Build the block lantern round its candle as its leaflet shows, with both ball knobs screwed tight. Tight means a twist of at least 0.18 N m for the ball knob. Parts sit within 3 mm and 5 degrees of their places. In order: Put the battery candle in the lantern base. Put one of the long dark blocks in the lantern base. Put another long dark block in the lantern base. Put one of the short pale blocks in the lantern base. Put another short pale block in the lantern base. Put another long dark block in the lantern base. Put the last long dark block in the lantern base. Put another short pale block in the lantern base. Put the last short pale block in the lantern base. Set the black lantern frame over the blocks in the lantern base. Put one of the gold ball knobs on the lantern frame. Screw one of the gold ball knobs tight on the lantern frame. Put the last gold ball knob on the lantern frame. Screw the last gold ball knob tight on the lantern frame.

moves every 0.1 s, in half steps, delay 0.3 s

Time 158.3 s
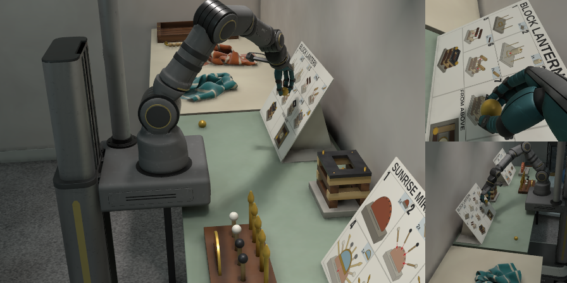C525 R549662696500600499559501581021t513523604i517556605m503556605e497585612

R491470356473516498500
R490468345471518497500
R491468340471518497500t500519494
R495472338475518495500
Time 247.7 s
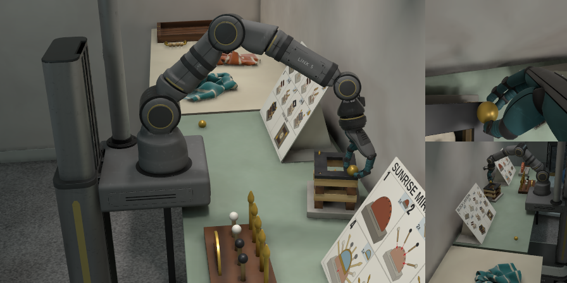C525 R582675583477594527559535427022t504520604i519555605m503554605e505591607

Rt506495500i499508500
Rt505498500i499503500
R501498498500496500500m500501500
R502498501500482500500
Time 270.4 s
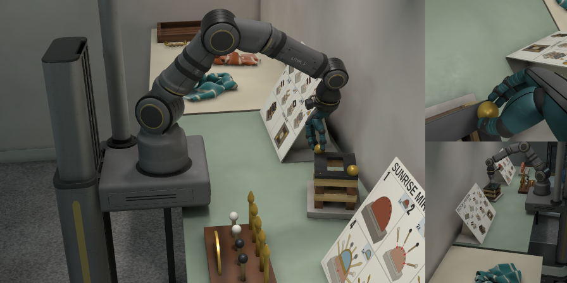C525 R564673615513594468465534587025t513520604i518557605m504558605e500588596

R499500504500504500500
R499500504500520500500
R502500504500544500500
R505500504500576500500
R506500505501602498500
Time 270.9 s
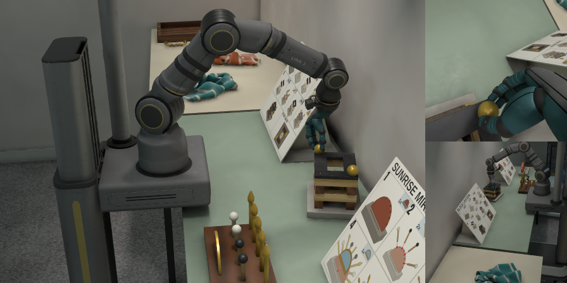C525 R564673615513594468466535587021t513522604i518555604m504556605e500588596

R507500504501618498500
R509500502503624500500
R507500501502626501500
R508500499502626501500
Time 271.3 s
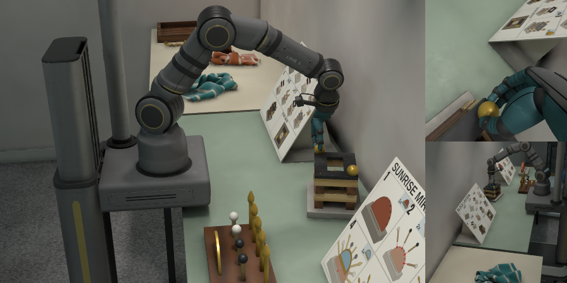C525 R564673615500594465499535594021t512522604i518555604m504556605e497586597

R507500498500626500500
R505500497501626498500
R505500494501626498500
R505500494500626500500
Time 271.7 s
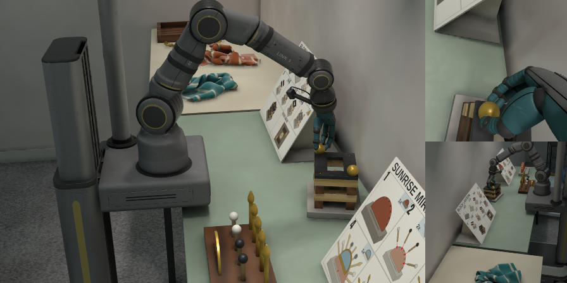C525 R565673615474594477569535564020t511522604i518554604m504556605e493583601

R502500494500626500500t506518495m500494498
R501502493500626500500
R498502493500626500500
R498502493500626500500
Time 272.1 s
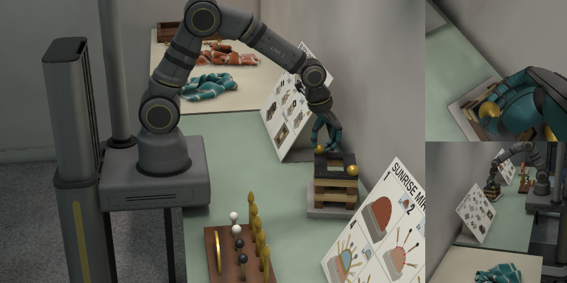C525 R565673615466594500594534501020t511523604i518555604m504557605e489581607

R497502495499626502500
R497502495499626502500
R494502495499626502500
R493502496500626500500
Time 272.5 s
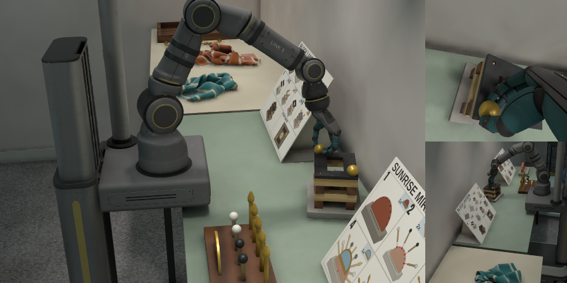C525 R566673614475594524570535437020t512524604i518556604m503557605e489581613

R493502499500626500500
R492502501500626500500
R492502501499626502500
R492502504500622503500
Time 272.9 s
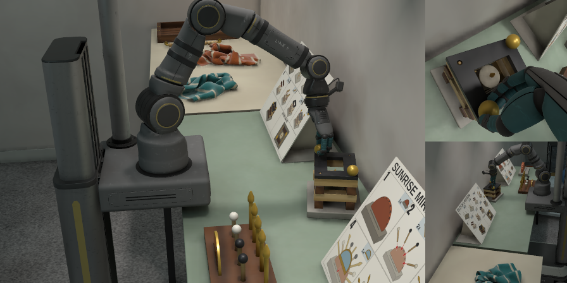C525 R565673614498594535508535407020t513524604i518556604m503557605e492583619

R493502502502604501500
R495502503502580501500t501517494i499489497
R497502503502550501500
hold
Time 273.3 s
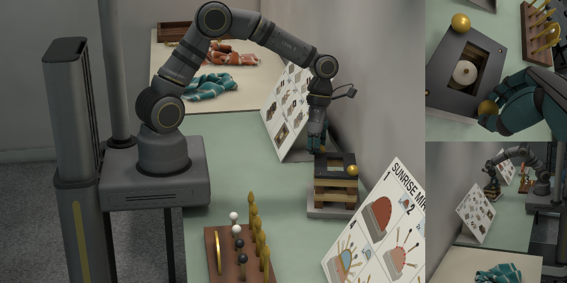C525 R565673614521594527444534425020t514524604i518556604m503557605e496587622

hold
hold
R500502500500500500500
Rt500513496i499492498m501496498
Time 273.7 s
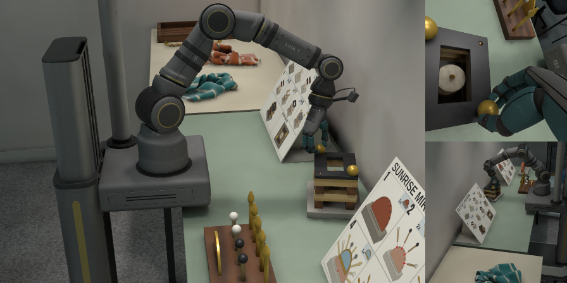C525 R564673614528594520424534444020t514524604i518556604m503556605e498589624

Rt500504499i500497499m500499499
Rt500499500i500501500m500501500
Rt500499500i500501500m500501500
Rt500499500i500502500m500502500
R500500500t500498500i500502500m500503500
Rt500494500i500506500m500505500
Rt499494500i499507501m500504501
Ri499505501
Rt499498500i499500500
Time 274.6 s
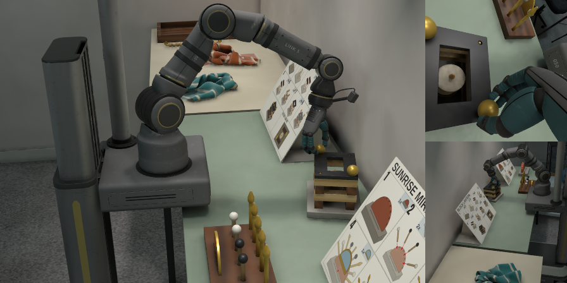C525 R564673614528594520424534444026t514521604i518559605m503559604e498589624

R501498498500496500500m500501500
R501496498500480500500
R503494497500456500500
R505494497500424500500
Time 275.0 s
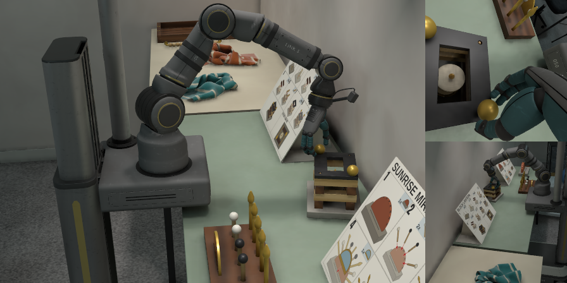C525 R564673614528594520424534444036t513515604i517564605m503563605e498589624

R508496496500398500500
R510498498500382500500
R508500499500378500500
R507500501500376500500
